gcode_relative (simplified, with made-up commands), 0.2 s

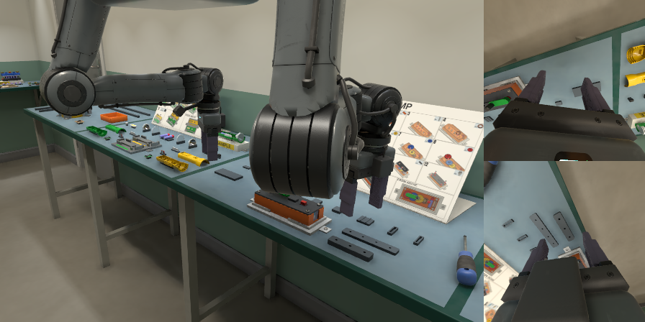R 270 -239 921, 0 1 -100, -95 31 0, 70. L 269 239 922, 0 0 -100, 47 88 0, 70. Base. Camera -362 -514 1245, 67 66 -34, 70 -71 0

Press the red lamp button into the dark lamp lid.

M2
